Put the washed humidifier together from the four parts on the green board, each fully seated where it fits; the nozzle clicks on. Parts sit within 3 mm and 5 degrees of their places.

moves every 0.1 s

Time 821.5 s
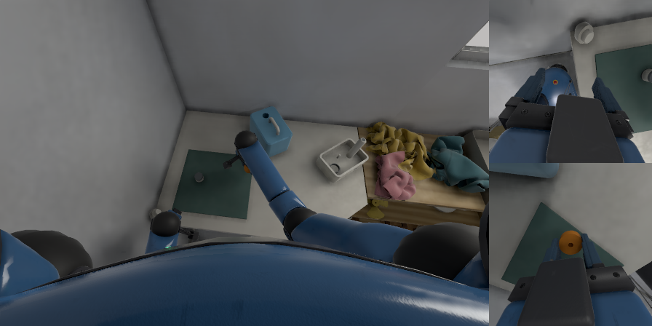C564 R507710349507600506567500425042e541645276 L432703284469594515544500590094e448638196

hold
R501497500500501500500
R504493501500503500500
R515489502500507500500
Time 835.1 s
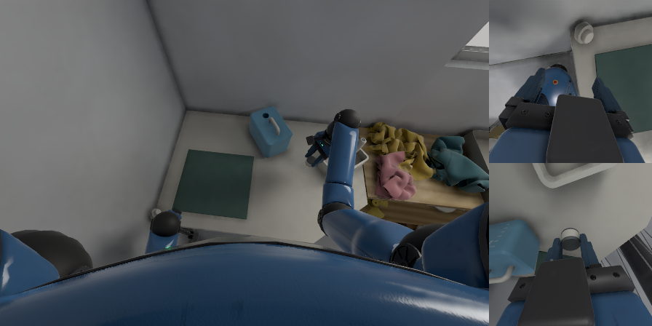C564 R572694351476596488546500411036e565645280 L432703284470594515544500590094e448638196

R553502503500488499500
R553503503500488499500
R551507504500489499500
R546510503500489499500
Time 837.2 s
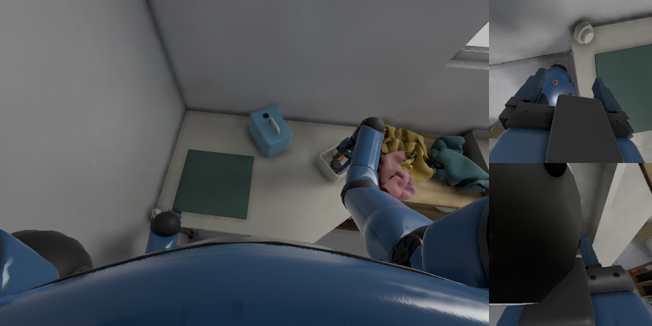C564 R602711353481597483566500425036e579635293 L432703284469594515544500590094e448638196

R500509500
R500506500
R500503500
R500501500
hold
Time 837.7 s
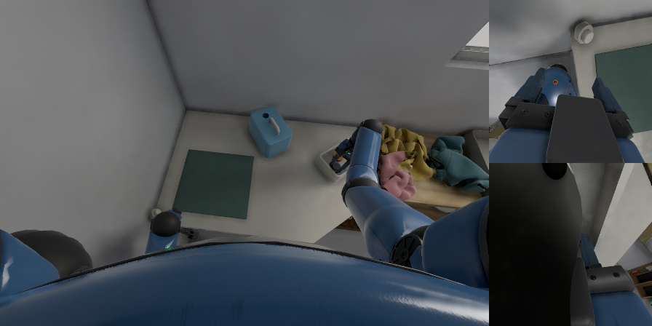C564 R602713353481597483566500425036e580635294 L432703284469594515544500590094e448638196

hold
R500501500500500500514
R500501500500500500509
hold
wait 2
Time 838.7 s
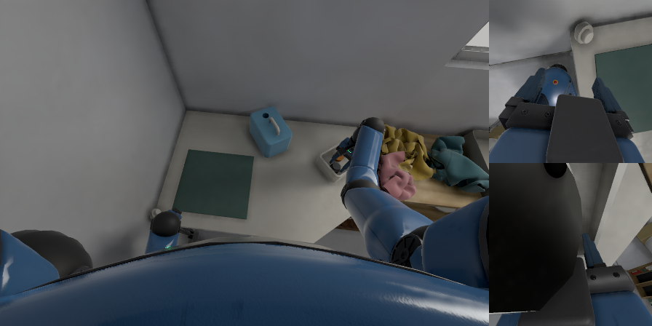C564 R602710353481597483566500425045e579635293 L432703284469594515544500590094e448638196

R497476501501497499500
R490476506503494498500
R481478511506489496500
R475480515507486495511
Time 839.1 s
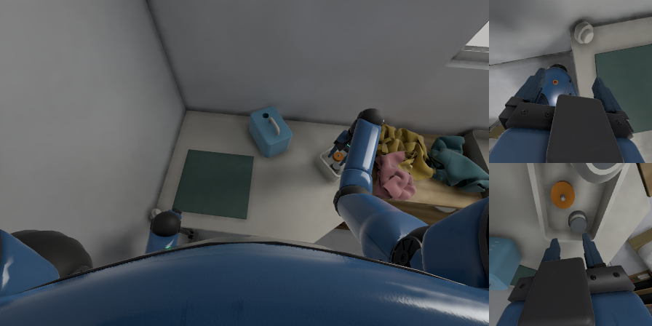C564 R596699356487598488575502434045e575638290 L432703284469594515544500590094e447638196

R473482517508485495500
R472482518508485496500
R472483517508485497500
R472483518509485497500
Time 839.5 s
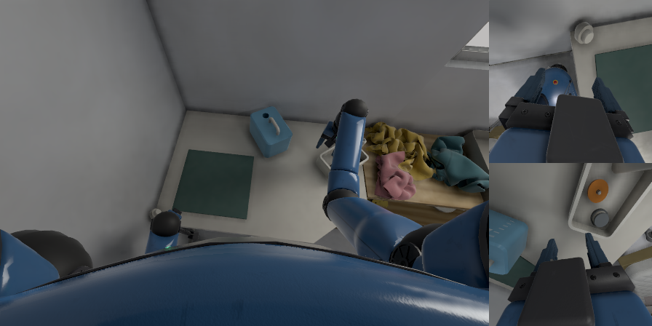C564 R584692364495600499588504453056e568641288 L432703284469594515544500590094e448638196

R471484518510485497500
R470485518510485498500
R470485518509485499500
R470484518509485499500
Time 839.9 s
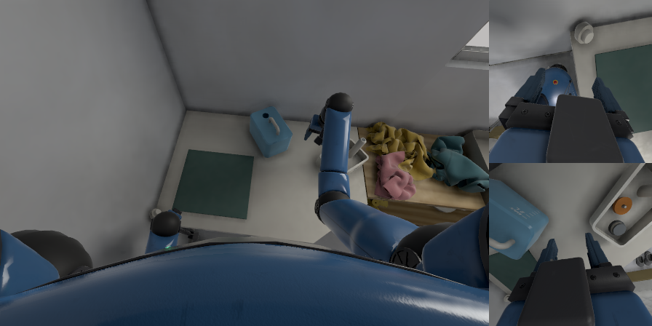C564 R571685372496599512597506476056e563642287 L432703284469594515544500590094e448638196

R469485519510485500500
R468486519510485501500
R468486519510485501500
R468487519510485501500
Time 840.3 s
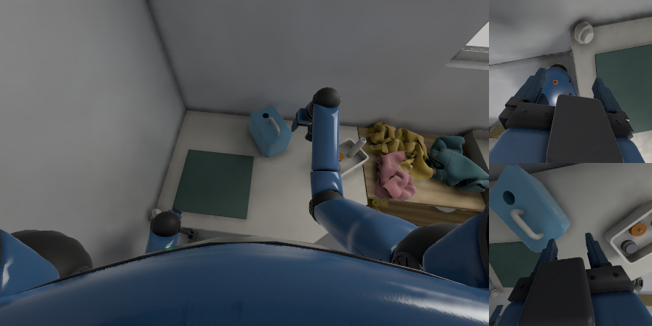C564 R556679380491596526600509500056e559642287 L432703284469594515544500590094e448638196

R467488519510485502500
R466489519509485503500
R466491518509485503500
R467494518509486504500
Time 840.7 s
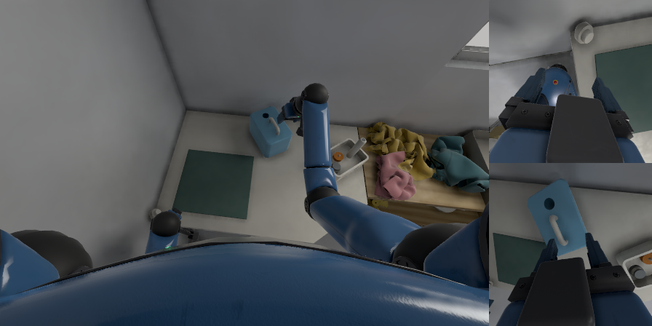C564 R541674388481591536596511524056e556641289 L432703284469594515544500590094e448638196

R468498517508486504500
R474502514507488504500
R483507508505492503500
R491509504504495502500
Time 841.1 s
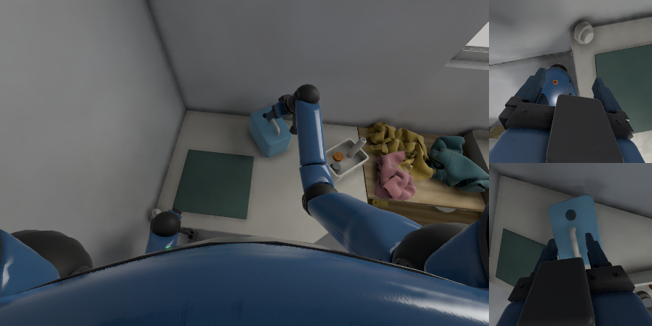C564 R532676393470587540591513540056e554639291 L432703284470594515544500590094e448638196

R496507501503496501500
R499505500
hold
hold
hold
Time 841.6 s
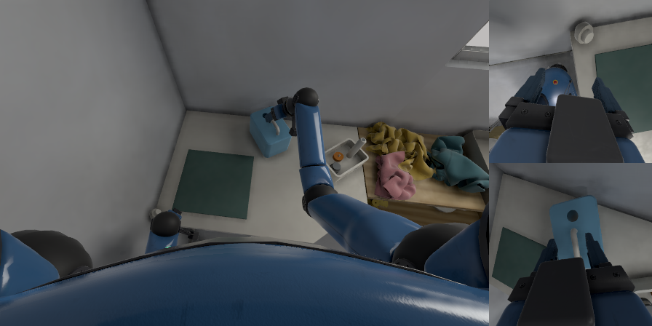C564 R531678393469586541590513542056e554640291 L432703284469594515544500590094e448638196

R501503500500500501500
R501507501500499501500
R500514501
R500518500500500500475
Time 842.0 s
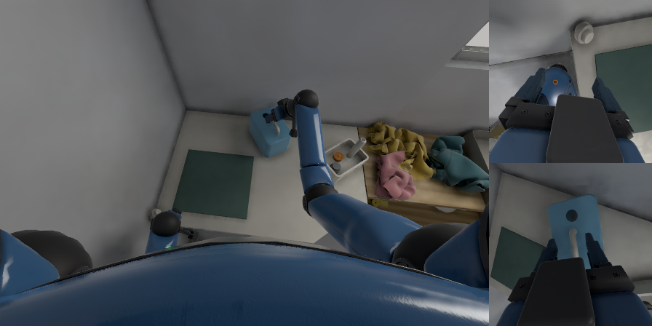C564 R531681394468586540589514543056e554640291 L432703284469594515544500590094e448638196

R500519499
R500515500500500500466
R500511500
R500506500
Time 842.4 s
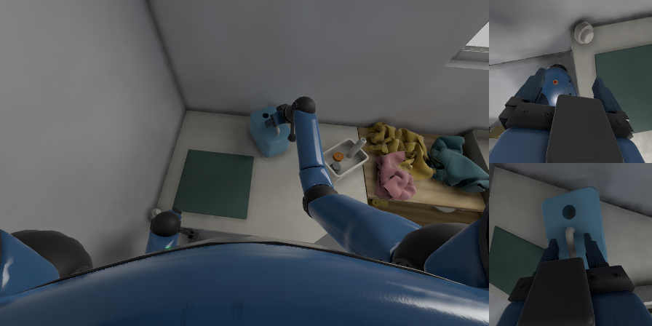C564 R531688394468586540589514543044e554640290 L432703284469594515544500590094e448638196

hold
R500501500
R500500500500500500478
hold
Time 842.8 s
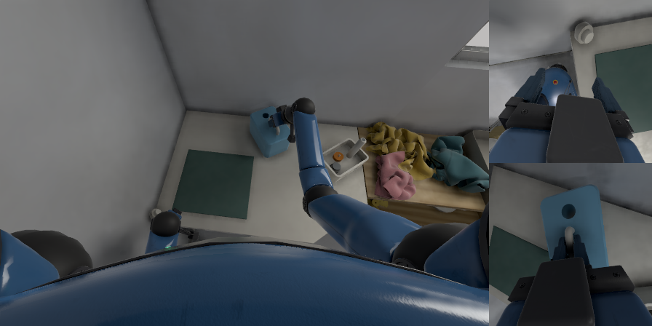C564 R531689394468586540589514543014e554640290 L432703284469594515544500590094e448638196

hold
hold
R500501500
R500496500
R500490500
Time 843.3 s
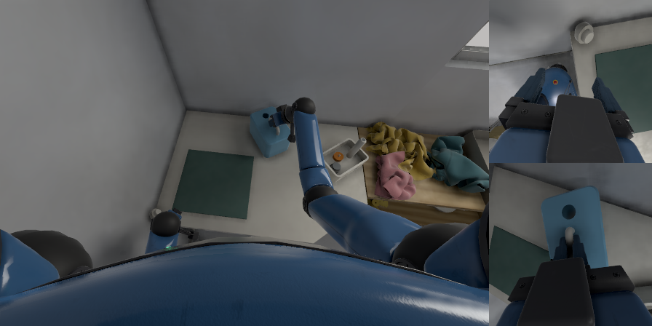C564 R531688393468586540589514543013e554640290 L432703284469594515544500590094e448638196

R500478500
R500470500
R500473500
R500482500
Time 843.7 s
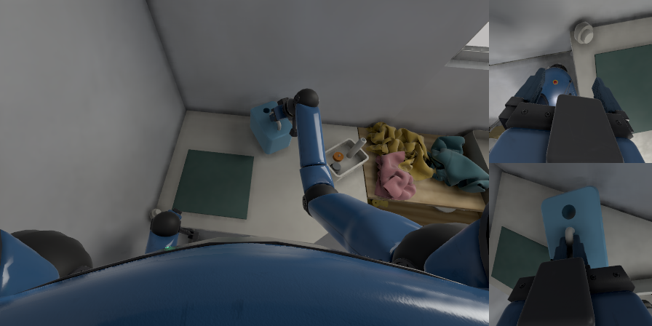C564 R531679393468586540589514543013e554640291 L432703284469594515544500590094e448638196

R500491500
hold
hold
R502495499501502500500
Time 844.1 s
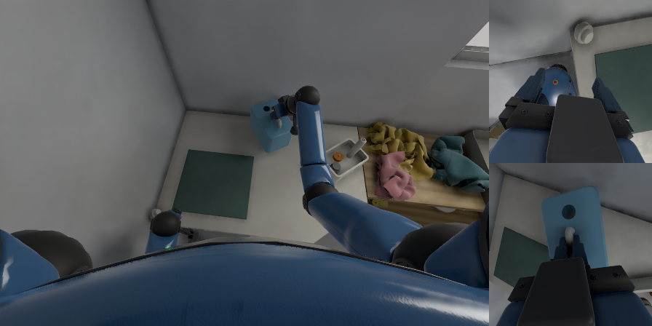C564 R531677393468586540589514543013e554639291 L432703284469594515544500590094e448638196

R505491497501504500500
R515485494501509500500
R525479491501514500500
R530477488500517501500
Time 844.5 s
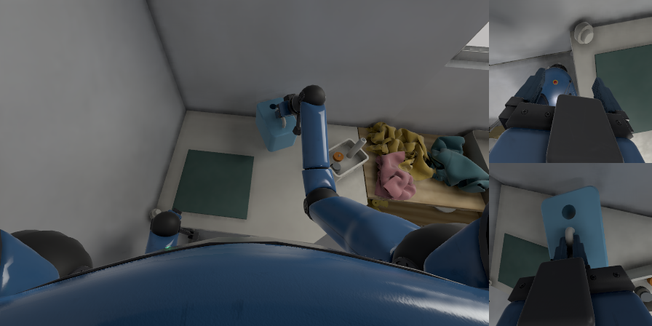C564 R538671391474586545594513530013e555641288 L432703284470594515544500590094e448638196

R532478487500518501500
R533478488501518500500
R533479487501518500500
R533480487500518500500
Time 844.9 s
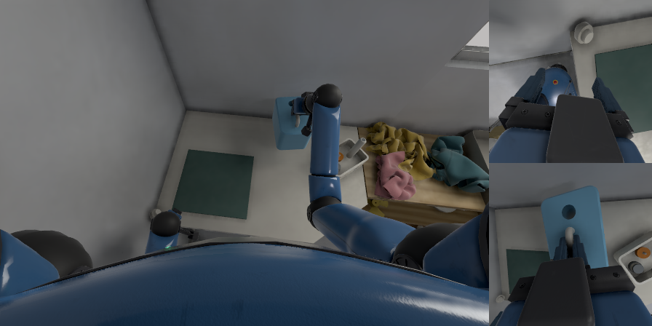C564 R552662386486585550599514504013e558643283 L432703284469594515544500590094e448638196

R534481486500518500500
R534480486500519500500
R535481486500519500500
R535481486501518500500
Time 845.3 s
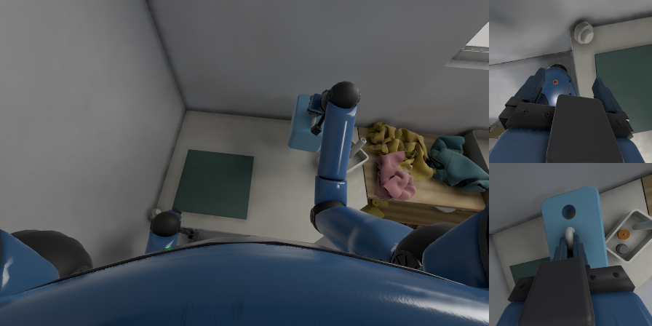C564 R567654380501586551596514476013e560644282 L432703284469594515544500590094e448638196

R535482485501518499500
R535482485500518499500
R535483485500518500500
R535484485501518500500
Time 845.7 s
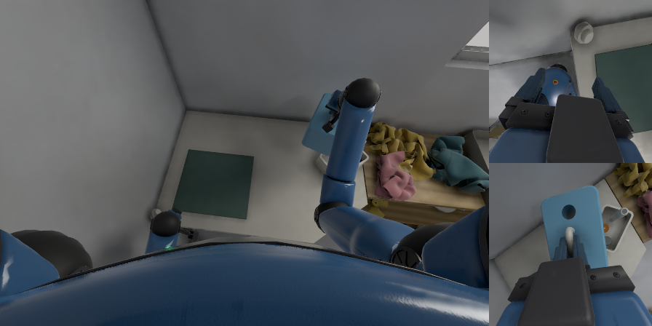C564 R582647374515586549586513451013e563644282 L432703284469594515544500590094e448638196

R536485484501518500500
R536486484500518500500
R536489484500518499500
R534494484500517499500
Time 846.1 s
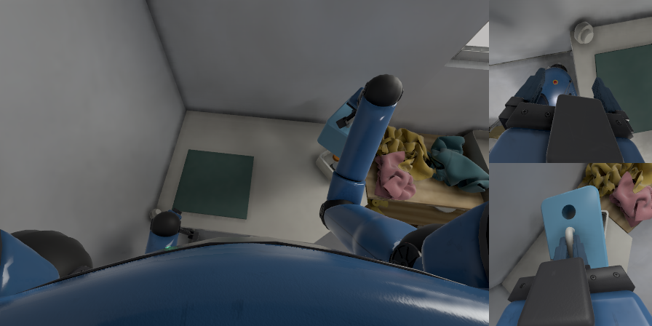C564 R598641367528586543569513429013e566643283 L432703284469594515544500590094e448638196

R531498485500515500500
R522503490500511500500
R512506494500508499500
R505507497500505499500
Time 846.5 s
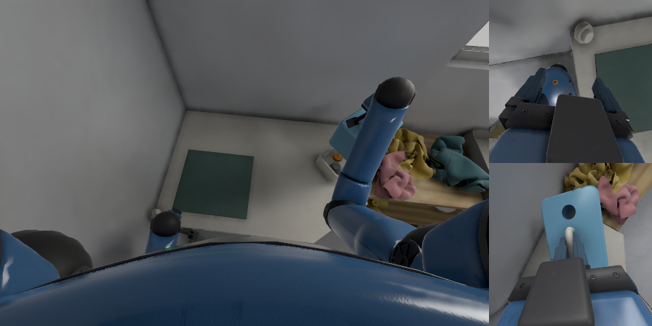C564 R608643363535586537555513418013e568643282 L432703284469594515544500590094e447638196

R501505498500503500500
hold
hold
hold
R500499500501500499500
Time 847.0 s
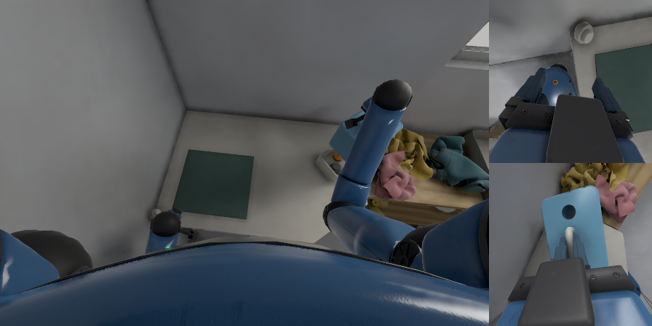C564 R609645362536586536553513416013e568643281 L432703284469594515544500590094e448638196

hold
R498502499
R498506499501501500500
R499513499
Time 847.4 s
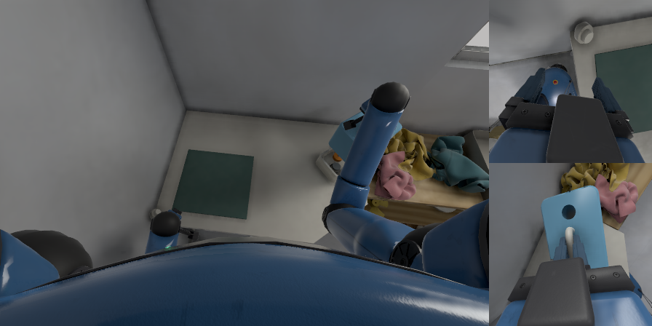C564 R609646362537585537552513416013e567644280 L432703284469594515544500590094e448638196

R500519499
R500523499
R500523499
R499524499
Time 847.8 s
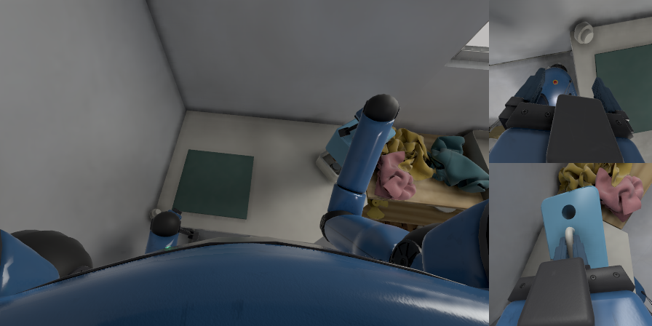C564 R609656362537585537552514416013e566646275 L432703284469594515544500590094e448638196

R499524499
R499524499
R499522499
R500520499
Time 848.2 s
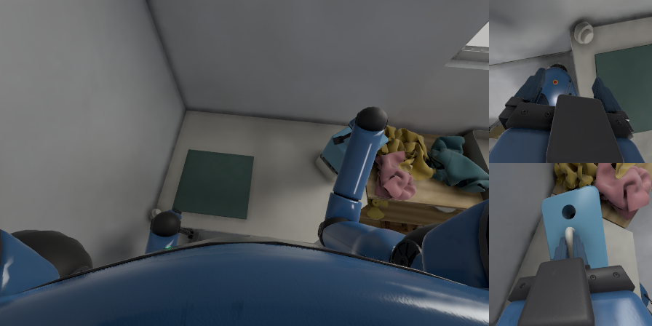C564 R609667362537585537552514416013e564648270 L432703284469594515544500590094e448638196

R500516500
R500510500
R499506499
hold
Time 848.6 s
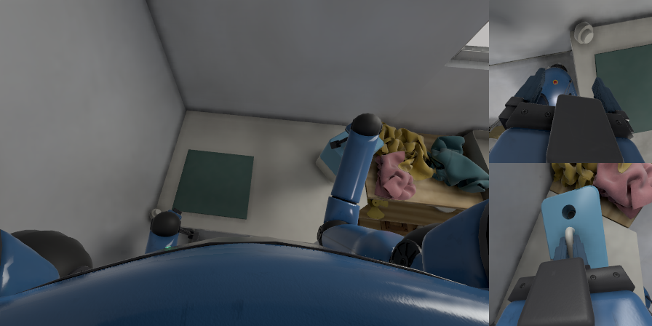C564 R609673363537585537552514416013e564648269 L432703284469594515544500590094e448638196

hold
R500501499500500499521
hold
R500501500
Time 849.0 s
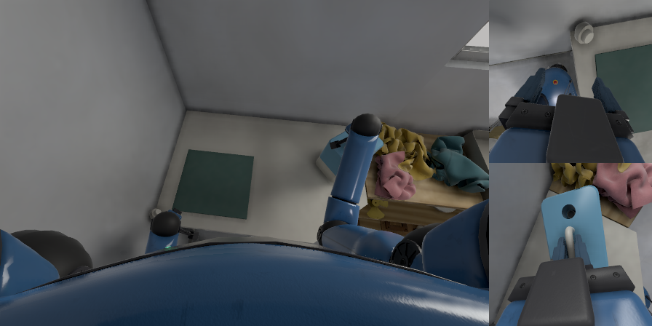C564 R609673362537585537552514416026e564648269 L432703284469594515544500590094e448638196

hold
R500500500500500500500
hold
R500498500
R500490500
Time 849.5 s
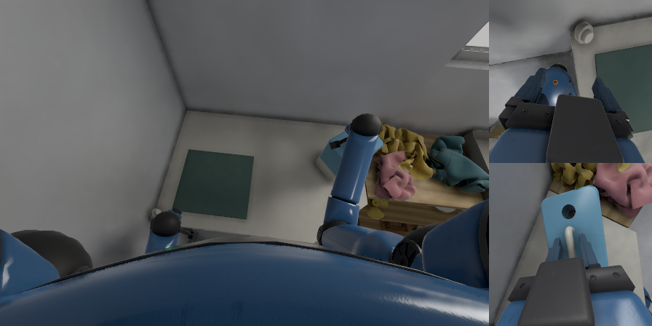C564 R609673362537585537552513416034e564648269 L432703284469594515544500590094e448638196

R500482500
R499477499500500501500
R496477497500500502500
R490486493501501507500
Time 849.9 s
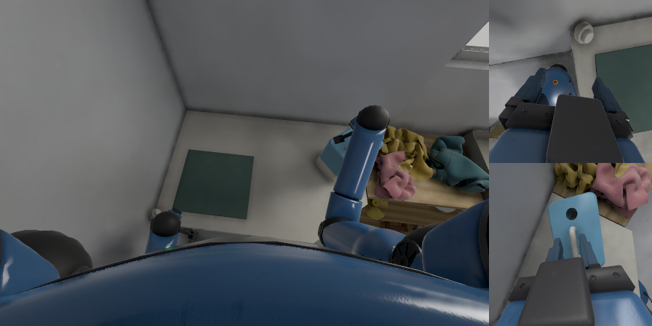C564 R607663362535586537552515416034e564647271 L432703284469594515544500590094e448638196

R482498489501502512500
R476507486501503515500
R473510484501504516500
R471512483501504517500
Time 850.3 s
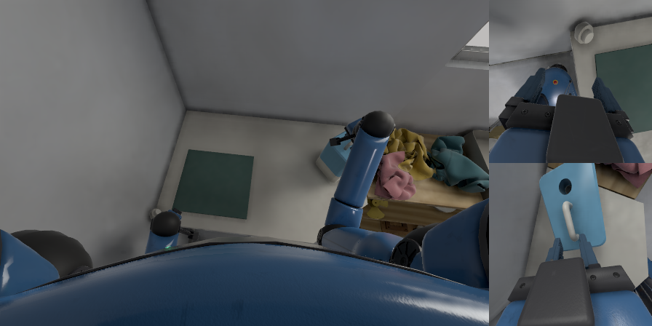C564 R597666355517591537542527414034e564649267 L432703284469594515544500590094e448638196

R470512484500504518538 L500500500500499500460
R469512485499504518500 L498500503500497500500
R468510485499503518500 L496500506500494501500
R468510485498503518500 L493502510499490502500
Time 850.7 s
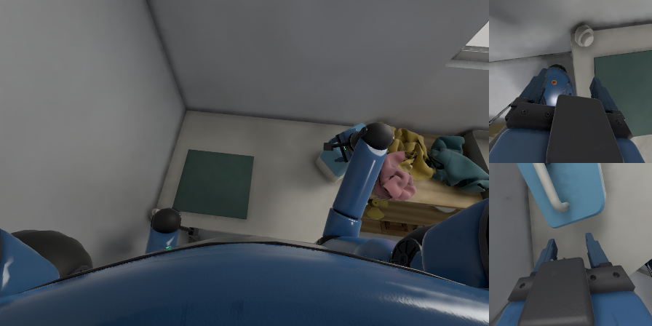C564 R583671348493593536529536411064e562650260 L431703286468594512538501593077e448639198

R468509485497504517500 L490503514498486502500
R467507486496504517500 L488504516498484502500
R467507487496504517500 L488505516498484502500
R467506487495504517500 L489506515498484502500
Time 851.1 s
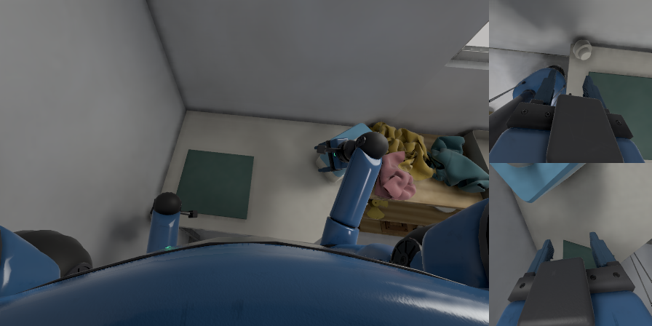C564 R571674342475591532516536408072e559651254 L426705292464593503518504598054e450645210

R467504487495504517500 L489507514498484502500
R467502488494503517500 L489507514498484502500
R467502489494503517500 L489507514498484502500
R468501490493503516500 L489508513498484502500
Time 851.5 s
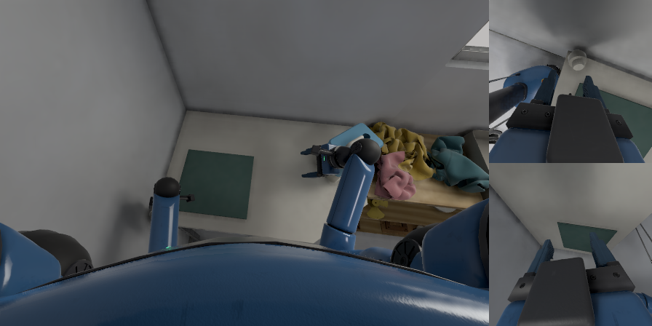C564 R554676336451584525500529404072e558651250 L420709299462592489490508599054e451649224

R468500490493503516500 L489510512498484503500
R469499491492503516500 L490510509498486502500
R469499491492503516500 L492509505499489501500
R470499492492502516500 L495506502499492501500
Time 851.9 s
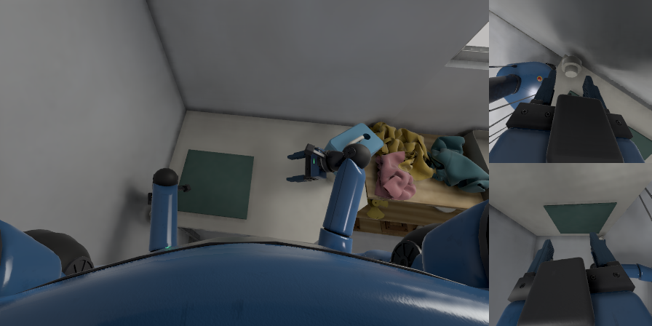C564 R542676333436575518492517402072e557651247 L417713302463590480472510596054e450651235

R471499493491502515500 L498504501500496501500
R477500495492502512500
R484502497495501509500 L500500499500500500500
R491503498498500505500
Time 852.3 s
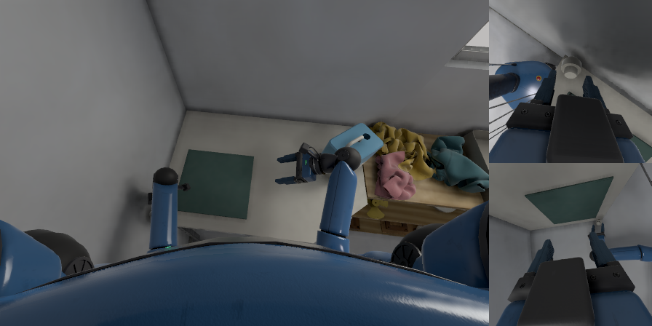C564 R531676330423563512487503401072e557651247 L416714302463590478468510594054e450651237

R496503499499500502500
L500500500
hold
hold
L499501500500499500500
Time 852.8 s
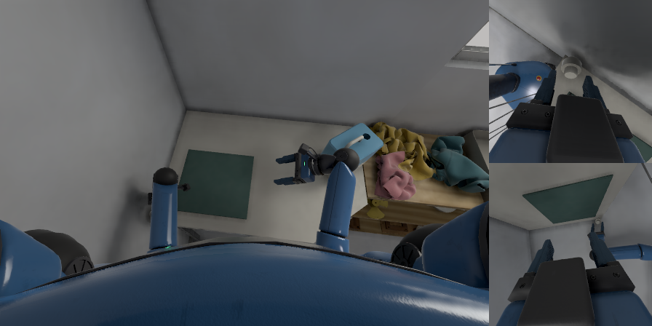C564 R531677330422562512487502401072e557651246 L416714302463590478468510594054e450651236

L498504500
L497507499
L496509498500499500500
L496510498
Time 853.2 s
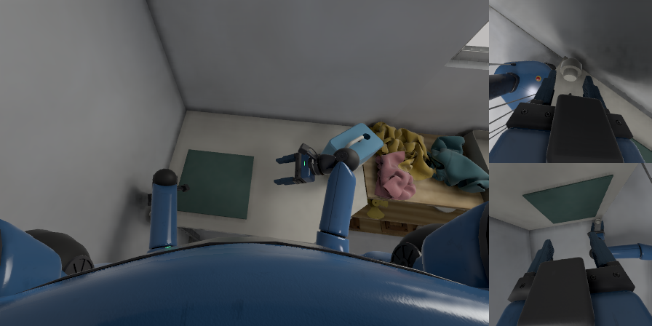C564 R531677330423562512487503401072e557651246 L415716302463590477467510594054e450651237

L496510498
L496510498
L496508498
L498505498
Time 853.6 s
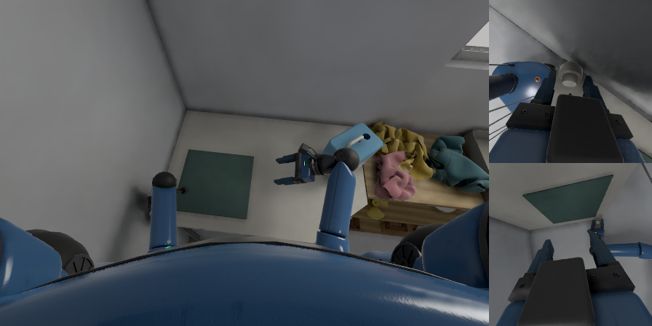C564 R531677330423562512487503401072e557651246 L413721301463590477467510594054e450651238

L499503499
hold
hold
L500499500500500501483
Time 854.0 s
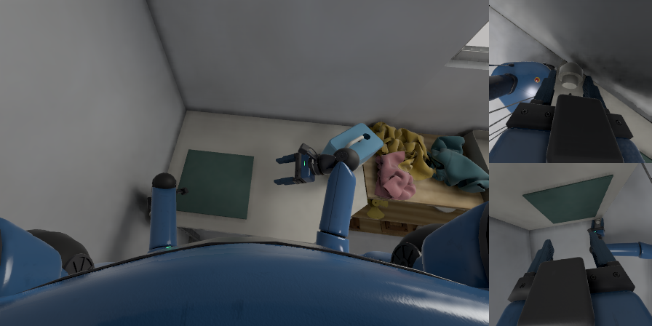C564 R531677330423562512487503401072e557651246 L413722300463590477467510594054e450651237

hold
L500500500500500500500
hold
hold
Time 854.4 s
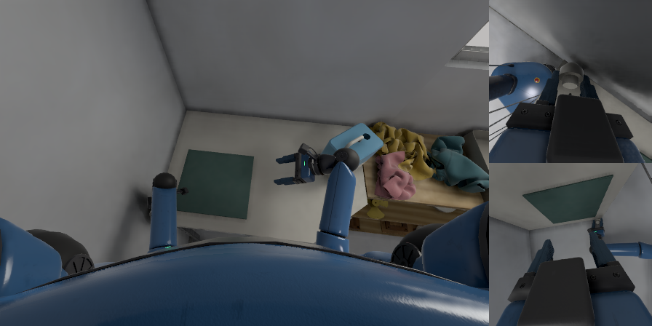C564 R531677330423562512487503401072e557651246 L413722300463590477467510594043e450651238

hold
L500499500
L502496501500500500493
L504490502
L507483504500500500504
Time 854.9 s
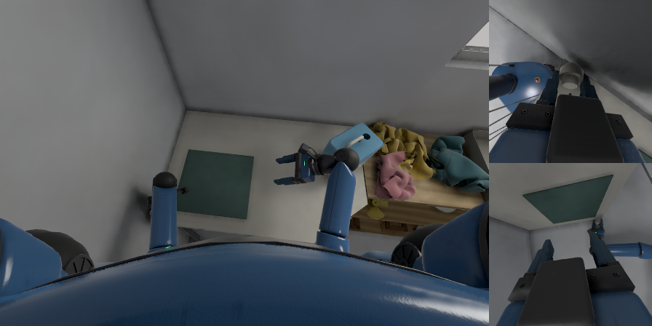C564 R531677330423562512487503401072e557651246 L414720301462590477467510594042e450651237

L509478505
L508481504
L505488503
L502494502
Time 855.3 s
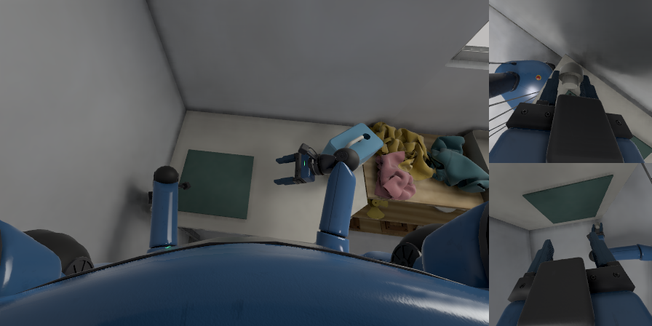C564 R531677330423562512487503401072e556651246 L417713303462590477467510594042e450651237

hold
hold
hold
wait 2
L505500501500499497500
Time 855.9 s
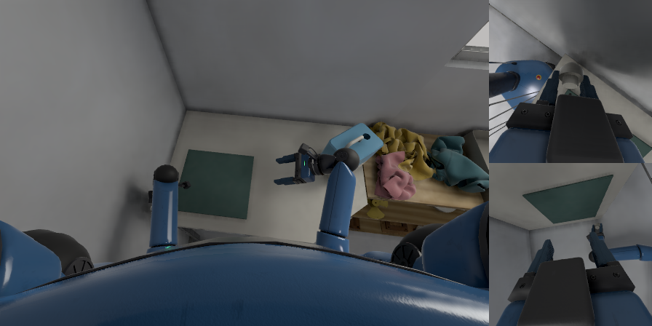C564 R531677330423562512487503401072e557651246 L417712303463590477467510594042e450651238

L511500503500497494500
L520501506499494490500
L528503508499492486500
L532503510499492484500
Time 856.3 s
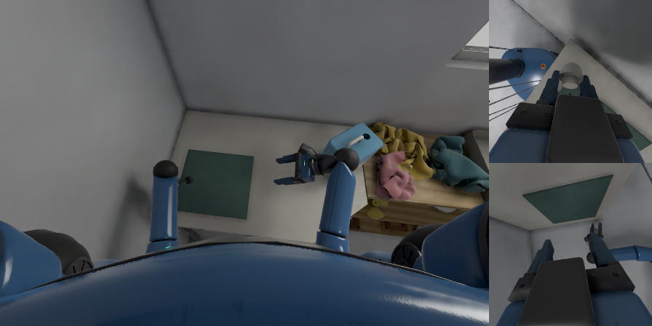C564 R531677330423562512487503401072e557651246 L425712305477594474461515591042e449651242

L533503510500492483500
L533502509500492483500
L533501508500491483500
L532500508499491483500
